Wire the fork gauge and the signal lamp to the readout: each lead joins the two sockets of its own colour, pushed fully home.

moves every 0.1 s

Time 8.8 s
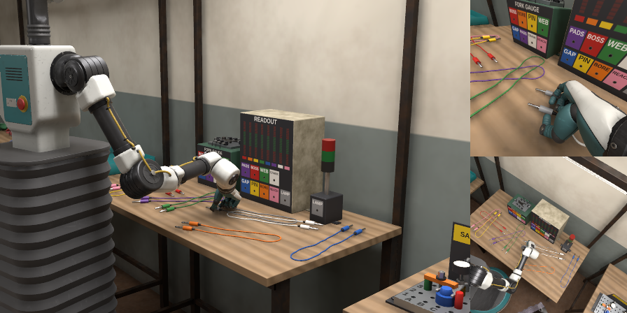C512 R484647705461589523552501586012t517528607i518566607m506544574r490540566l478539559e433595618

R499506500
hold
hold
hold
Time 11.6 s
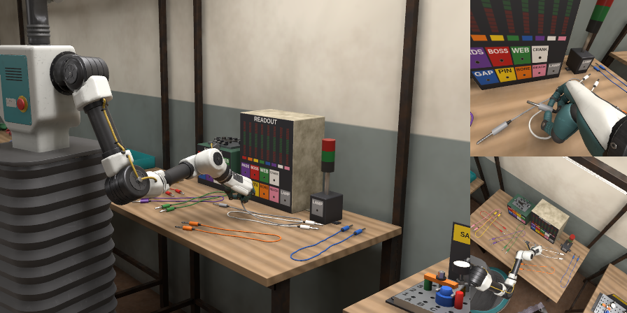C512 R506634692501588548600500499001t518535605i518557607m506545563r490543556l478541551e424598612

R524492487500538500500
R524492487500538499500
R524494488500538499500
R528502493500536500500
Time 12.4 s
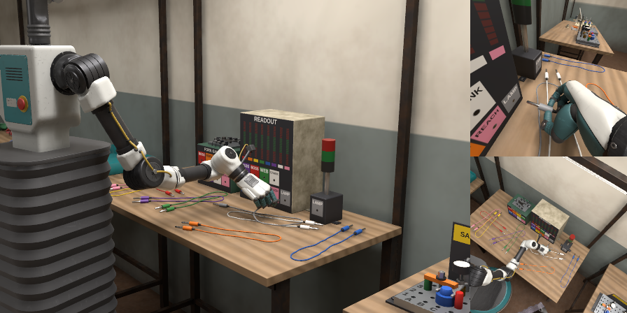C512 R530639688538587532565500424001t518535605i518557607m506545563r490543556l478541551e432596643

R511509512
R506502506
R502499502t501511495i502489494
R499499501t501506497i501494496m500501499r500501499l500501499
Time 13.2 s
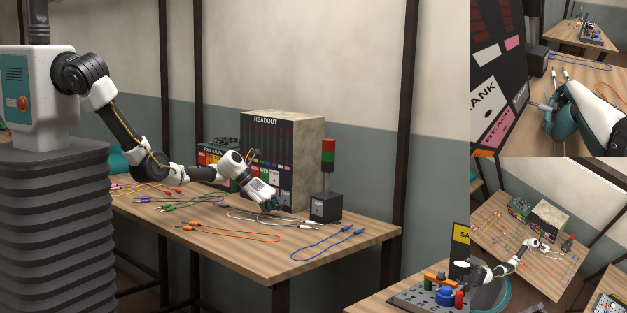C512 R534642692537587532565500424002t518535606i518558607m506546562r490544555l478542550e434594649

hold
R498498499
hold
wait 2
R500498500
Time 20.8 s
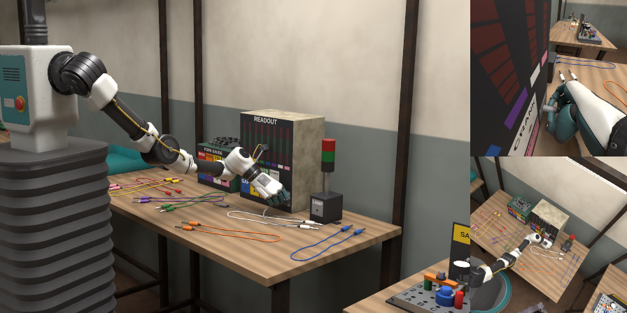C512 R542639700544584531558500418000t512537604i518558607m506545563r490543556l478541551e442583663

hold
hold
R503496504t509523486i505477484m500500501r500499501
R499496500t507511496i502488493m500499505r500498504l501498502
R499497499t506498501i500503499m500499509r500498507l501499504
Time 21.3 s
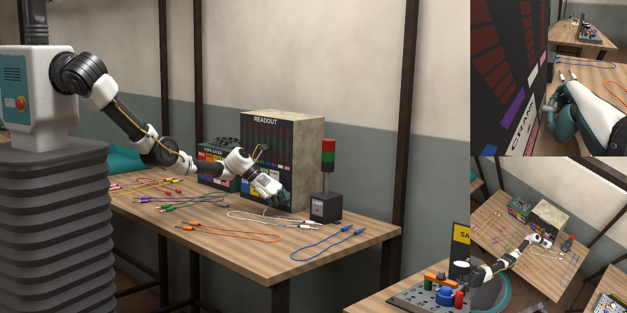C512 R542639700545584532558500419000t512536605i518558608m506544565r490542557l478541552e440585661

Rt505491503i499508500m500500507r500498508l501499505
Rt505490503i499509500m500500505r500499506
Rt502492501m500499504r500499504
R499498500t501499499i500502500m500499504r500500504l500500502
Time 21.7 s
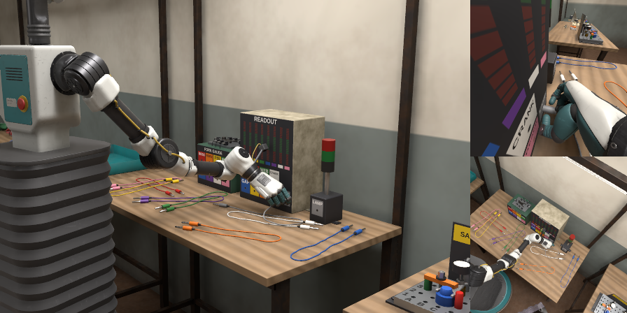C512 R542639700544584532559500419013t518527607i518566607m506543571r490540565l479540556e440586660

Rt500501499m500500504
Ri500499501m500501504l500500502
Rt499501500m500502504
R498497498i500499500
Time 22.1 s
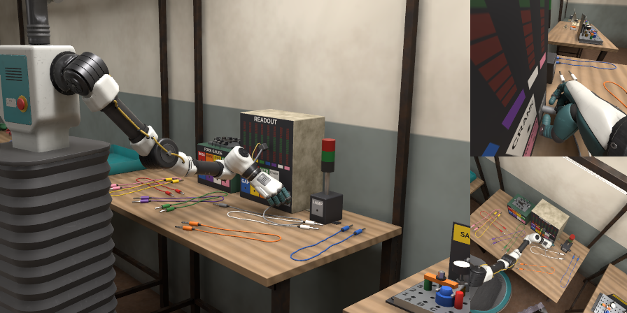C512 R542638700544584532559500419012t518527606i517566608m506543574r490540568l478540559e440586660

R493489494r500501500
R487480488r500500499l501499501
R479472482m500500499
R473469477500501500500m500499498r500500499
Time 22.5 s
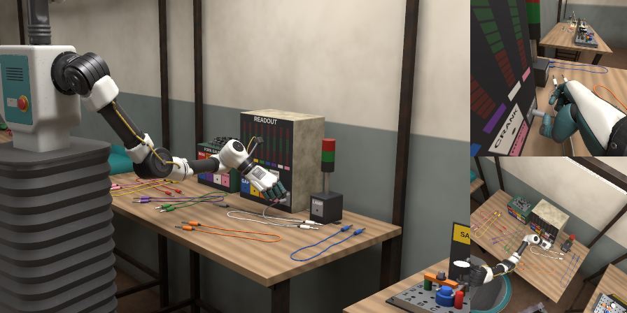C512 R536630694544584532559500419012t517528606i518566608m506544576r490540567l479539560e436592652

R474475466500505500500r500500499
R481484455499510501500
R490494446499514502500
R498500444499517502500
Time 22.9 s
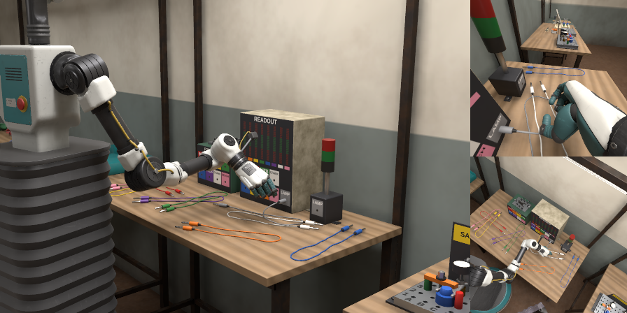C512 R529625677547584526548501412012t517528606i518566608m506543575r490540566l479539560e433596637

R502503444498518502500
R502503443498519502500
R502503444499519502500
R502503444499519502500
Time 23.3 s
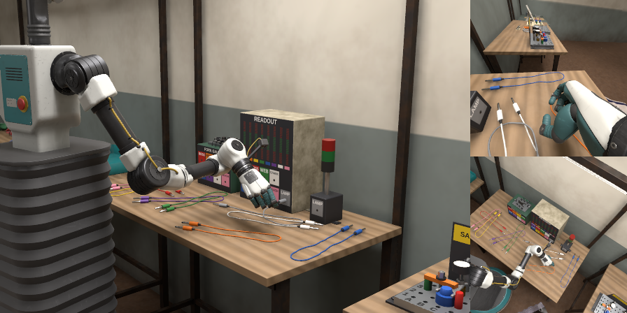C512 R531627653550586512524500403012t517528606i518566608m506543575r490540566l479539560e437594623

R502503443499519503500
R502503445500519503500
R502503446500519503500
R502503448499518502500
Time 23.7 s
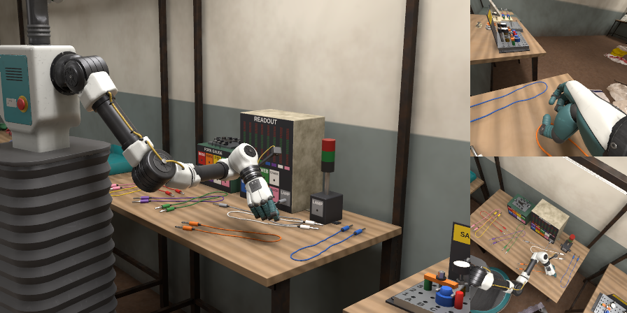C512 R532630626547588497493501400012t517528606i518566608m506543575r490540566l479539560e443587611

R502502454499515502500
R501501462500513502500
R500500472500510501500
R500500482500506501500
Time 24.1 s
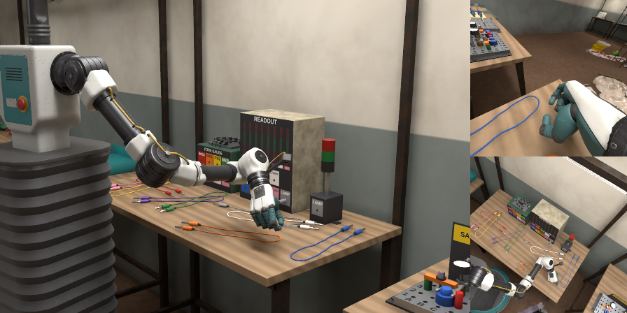C512 R533631611544589489476500403012t517528606i518566608m506543575r490540566l479539560e447581603

R500499491500503501500
hold
hold
hold
B501500504
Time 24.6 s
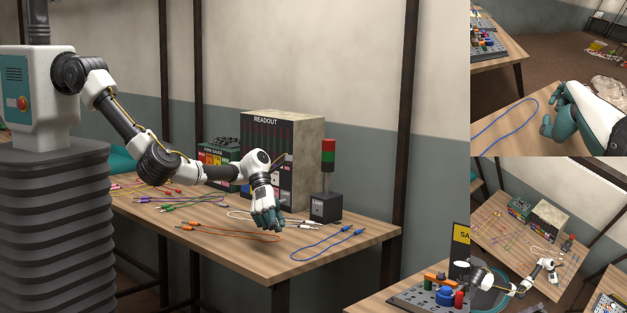C512 R533631609543589488474500403012t517528606i518566608m506543575r490540566l479539560e448580603

B504499516
B509497534
R500499502 B514496550
B516495559
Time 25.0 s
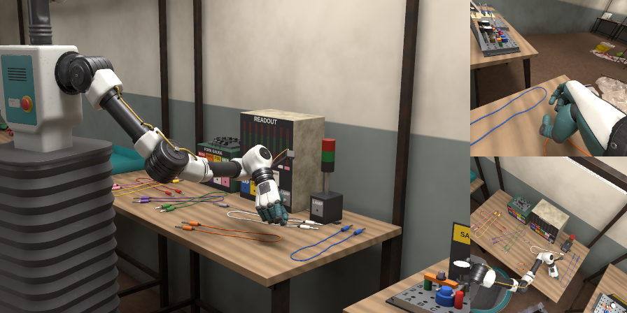C512 R539631626544589493483500401012t517528606i518566608m506543575r490540566l479539560e455580613

B517495561
B515496553
B511497539
B505499520
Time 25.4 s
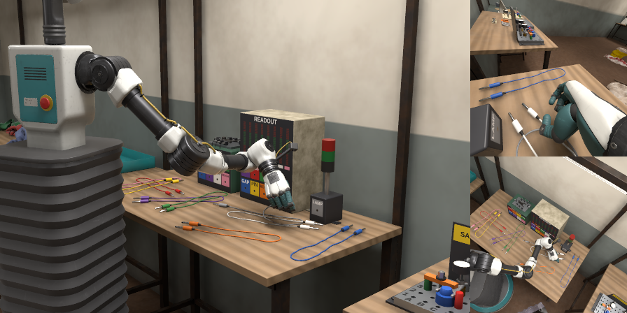C512 R547632661545589499498499400012t517528606i518566608m506543575r490540566l479539560e465580633

hold
hold
hold
hold
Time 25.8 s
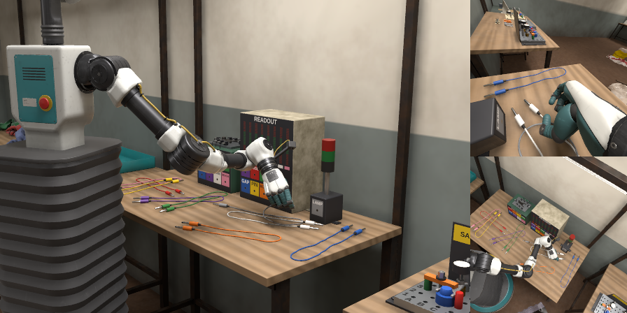C512 R546631661545589500499500400012t517528606i518566608m506543575r490540566l479539560e465580634

hold
hold
hold
hold
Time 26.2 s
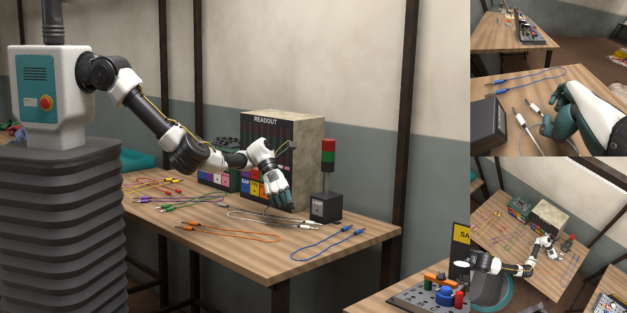C512 R547631662545589500499500400012t517528606i518566608m506543575r490540566l479539560e465580634

hold
R506505497500501500500
R514513493500503500500
R520519491500504499500
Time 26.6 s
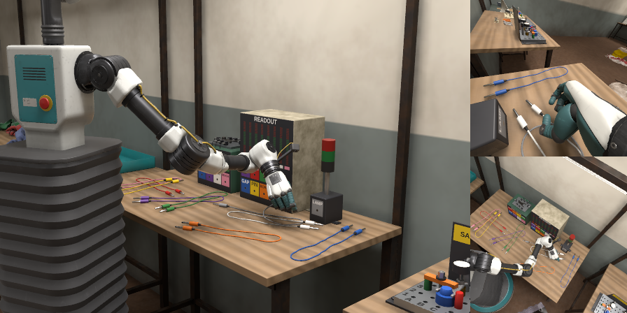C512 R550634660545589499497500400012t517528606i518566608m506543575r490540566l479539560e465581638

R520522491500504499500
R514524493500503499500
R506524497
R501519499
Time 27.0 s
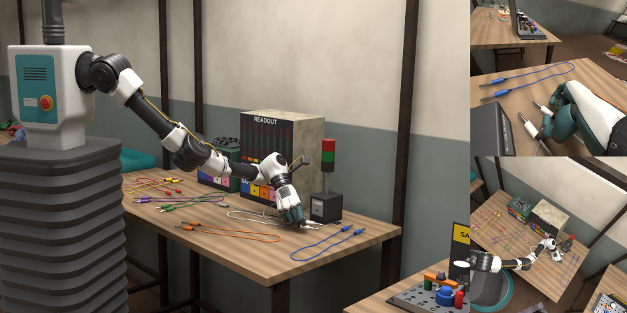C512 R556645657545589497493500400012t517528606i518566608m506543575r490540566l479539560e465582650

R499512500
R498505500
R498500499500501500500
R498499499
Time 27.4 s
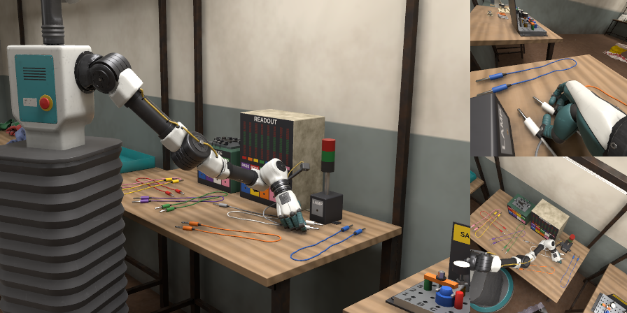C512 R556648657545589497493500400011t518528606i518566608m506543574r490540566l479539560e465582654

hold
Rt500505500i500495500
hold
R497499500i501495500
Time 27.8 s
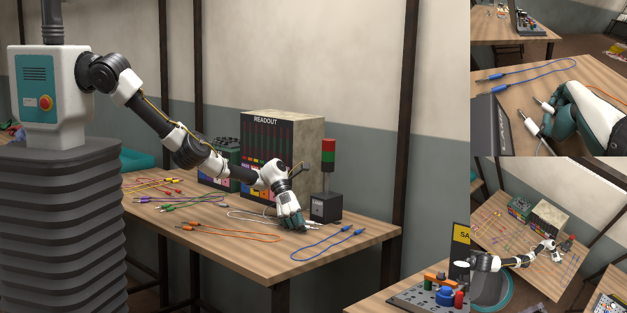C512 R556648657545589497492500400007t518531606i518562608m506543574r490540566l479539560e465582654

Ri501495500
hold
Rt500499499i500499499
Rt500504497i501495497m500500497r500500497l500500498
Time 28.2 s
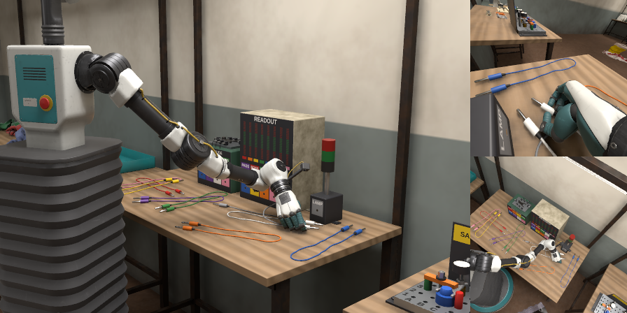C512 R556648657545589497492500400004t518532606i519559608m506543574r490540566l479539560e465582654

Rt500509496i501491495l500500497
R498498500t500510496i501491495m500500497r500500497l501500497
Rt501507497i501493496m500500497r500500497l501501497
Rt501503499i501496498m500500497r500500497
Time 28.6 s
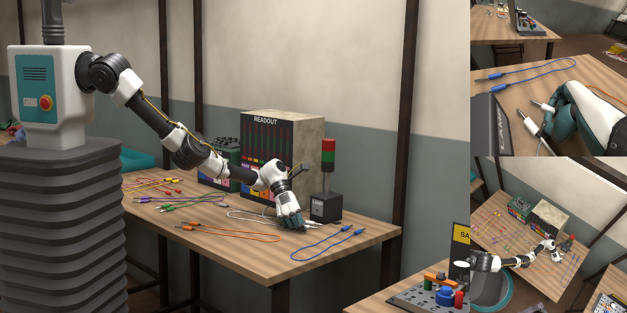C512 R556649657545589497492500400001t517534604i519558606m507543571r490540563l479539556e465582654

Rt501500500i501498499m500500497r500500497l500500498
Ri500498499m500500497r500500497l500500498
R498496500t500502499i500496498m500500497l500500498
R495486501500499500500t500503499m500500497r500501497l500501498
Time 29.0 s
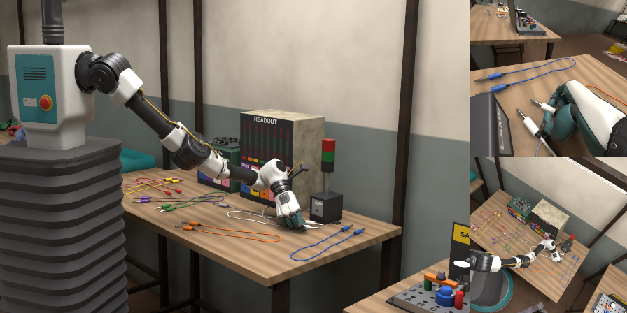C512 R556648657545589497492500400002t518534605i518559607m507543566r491540559l479540553e465582654

R491475504500498499500t500506498i501493497m500500497
R480473511500495499500t500507498i501492497m500501498l500501499
R469478518500492500500t501508496i502490496r499501499l500501499
R460482524500490500500t502510495i502489494m500501499
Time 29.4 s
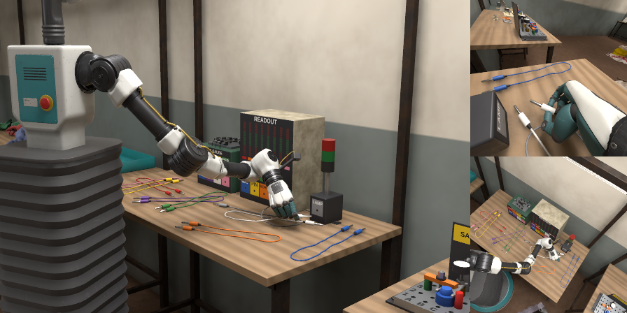C512 R549639662546589500499500400002t517534605i518558607m507544564r490541557l479541552e463584640

R454484529500489500500t502512494i502488493m500501499r499501499l500501499
R449487532500488499500t502513493i503487492r500502499
R449488533500487499500t502514493i503485491
R452490531500488500500
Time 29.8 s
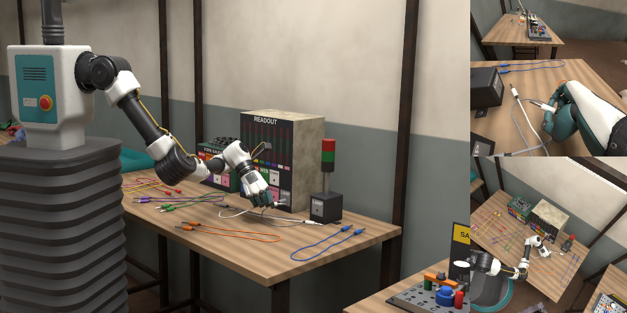C512 R531634673547588506514500401001t518535605i518558607m507545563r490543556l478542551e454589632

R460491527500490500500t502515493i503484491
R469493520500492500500
R478494514500494500500t502514493i502486491
R486496509t503512494i502487492
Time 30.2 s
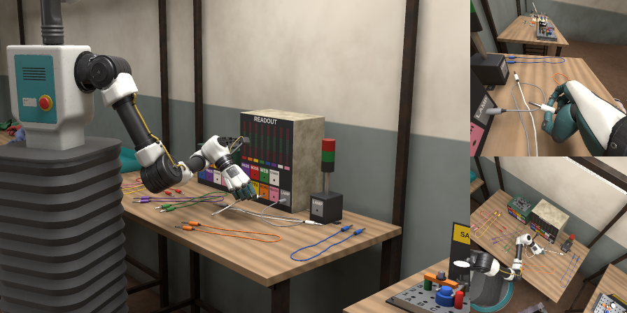C512 R515631683545588513528500404001t517535605i519557608m507545563r490543556l478542551e445596634

R494498505501499500500t502508497i501491495m500500499
Rt502507498i501492496
hold
Rt502507497m500500501
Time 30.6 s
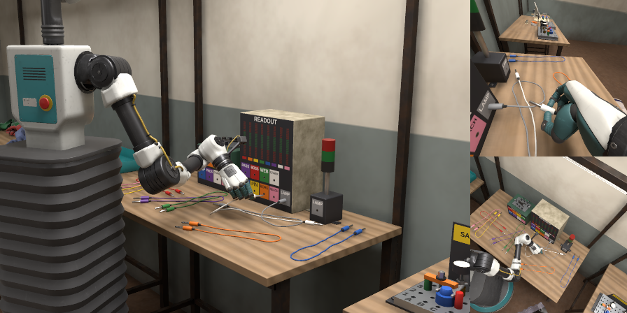C512 R513631685545588514529500404002t518534606i518557608m507545562r490543556l478542551e443596634

hold
hold
R499499501
R499499502
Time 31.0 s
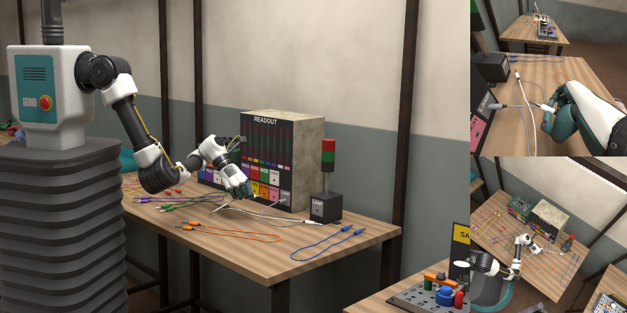C512 R513631685545588514529500404002t518534606i518557608m507545563r490543556l478542551e443596634

hold
hold
hold
B501504504
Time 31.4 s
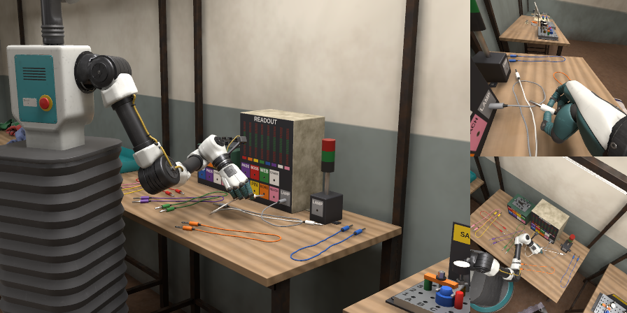C512 R513631685545588514529500404002t518534606i518557608m507545563r490543556l478542551e443596635

B502515514
B504530527
R495496503499500499500 B506544539
B507554547
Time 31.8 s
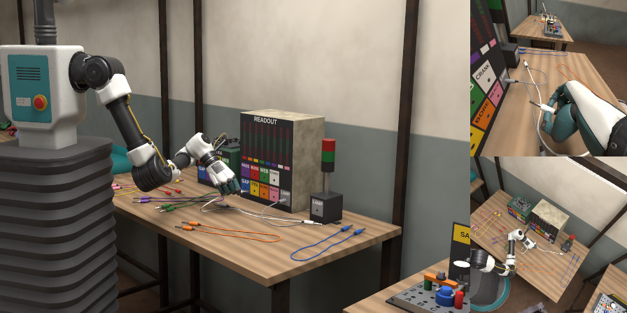C512 R502631700544588518536501407002t518534606i518557608m507545563r490543556l478542551e434597646

R496497504 B507557550
B506554548
B505545541
B504532530
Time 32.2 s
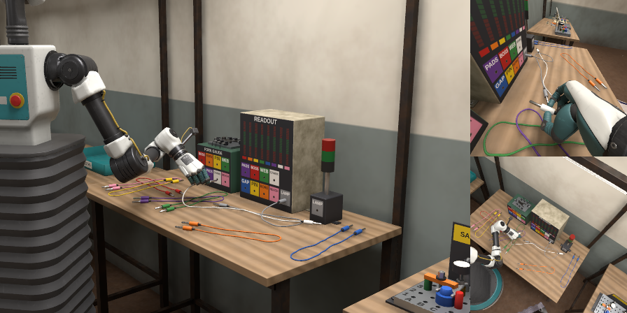C512 R471630733542588523550499413002t518534606i518557608m507545563r490543556l478542551e416596667

B502515515
hold
hold
hold
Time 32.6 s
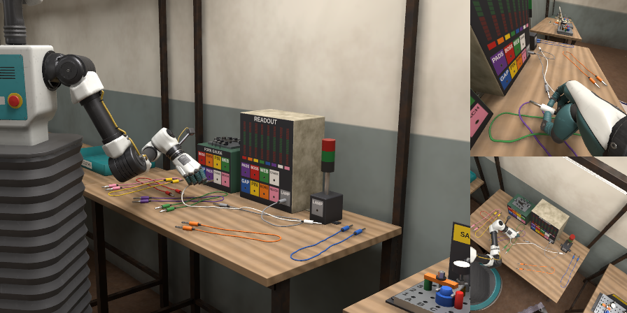C512 R470631735541588524551500414002t518534606i518557608m507545563r490543556l478542551e413596670

hold
hold
hold
hold
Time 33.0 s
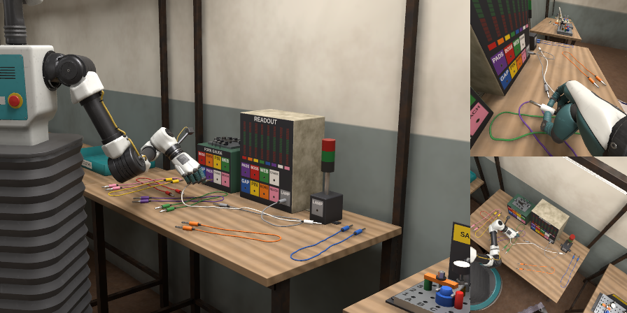C512 R469631735541588524551500414002t518534606i518557608m507545563r490543556l478542551e413597670

hold
hold
R499499500
R496498503
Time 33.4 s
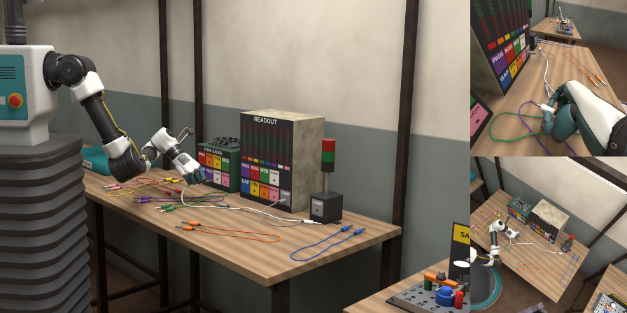C512 R469631735541588524551500414002t518534606i518557608m507545563r490543556l478542551e413596670

R487498511500498500500
R477498521500496499500
R465497533501494499500
R461497540501492499500
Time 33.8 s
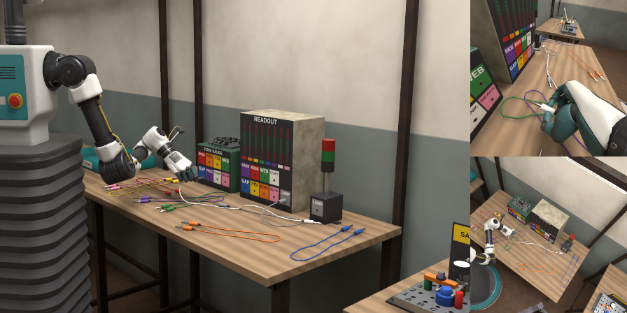C512 R459630745540588527556500417002t518534606i518557608m507545563r490543556l478542551e403601677

R470496543501491499500
R490498538501491499500
R520506524
R542517511t501508496i502491494
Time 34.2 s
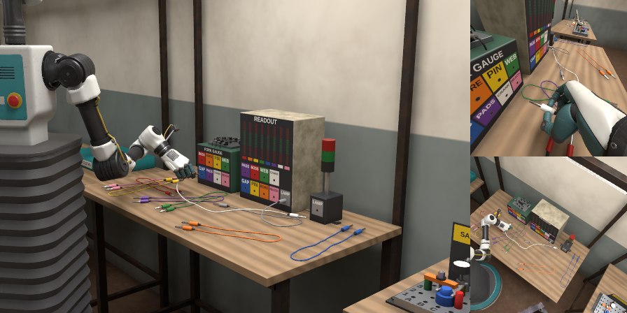C512 R459632759538587531564500423002t518534606i518557608m507545563r490543556l478542551e396602688

R542524510
R529525514t501510496i502490494
R517517514t501512495i502488493
R511508511t502513494i503487492
